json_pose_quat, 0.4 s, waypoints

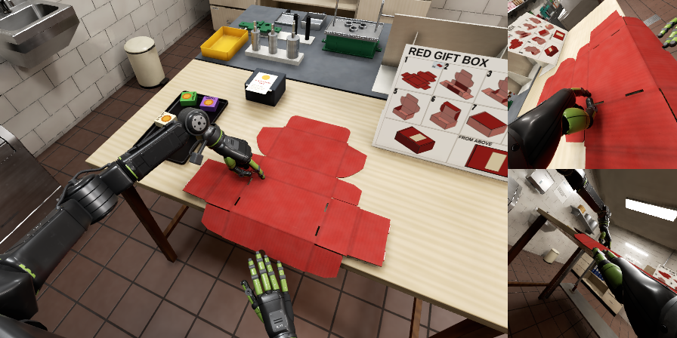R 361 -34 741, 56 45 -69, 52 46 72, 29, tips 55 104 74, 27 143 97, 4 153 102, -13 137 107, -40 122 85. L 609 147 861, 1 4 -100, -38 92 3, 0, tips 33 -78 94, 26 -116 119, 6 -40 64, -10 -37 59, -22 -38 55. Base. Camera 143 -158 1549, 56 31 -77, 42 -91 -5
{"right": {"position": [0.361, -0.034, 0.741], "rotation": [0.176, 0.386, 0.836, 0.349], "gripper": 0.029, "thumb": [0.055, 0.104, 0.074], "index": [0.027, 0.143, 0.097], "middle": [0.004, 0.153, 0.102], "ring": [-0.013, 0.137, 0.107], "little": [-0.040, 0.122, 0.085]}, "left": {"position": [0.609, 0.147, 0.861], "rotation": [0.007, -0.193, 0.981, 0.017], "gripper": 0.000, "thumb": [0.033, -0.078, 0.094], "index": [0.026, -0.116, 0.119], "middle": [0.006, -0.040, 0.064], "ring": [-0.010, -0.037, 0.059], "little": [-0.022, -0.038, 0.055]}, "base": [0.000, 0.000, 0.000]}

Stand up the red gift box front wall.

{"right": {"position": [0.374, -0.042, 0.830], "rotation": [0.140, 0.358, 0.868, 0.316], "gripper": 0.030, "thumb": [0.056, 0.104, 0.074], "ring": [-0.025, 0.142, 0.098], "little": [-0.040, 0.123, 0.085]}, "left": {"position": [0.605, 0.150, 0.849], "rotation": [0.000, -0.190, 0.981, 0.041], "index": [0.030, -0.101, 0.124], "middle": [0.006, -0.041, 0.065]}}
